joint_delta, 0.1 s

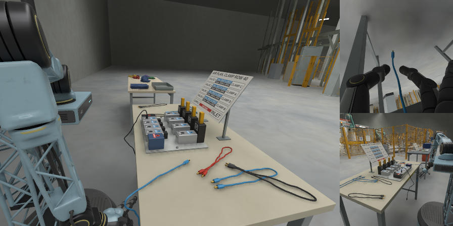R joints 77 69 7 114 -93 -28 -65, 379 -408 645, 54 23 -81, 3 96 29, 22, tips 0 -28 175, 30 124 158, 0 17 177, -30 124 158. Torso joints 554. Base. Camera 377 -852 1309, 27 91 -32, 96 -27 5

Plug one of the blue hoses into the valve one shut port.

R486526484465445476525504t500502501i500501500m500506502r500501500 B500500500
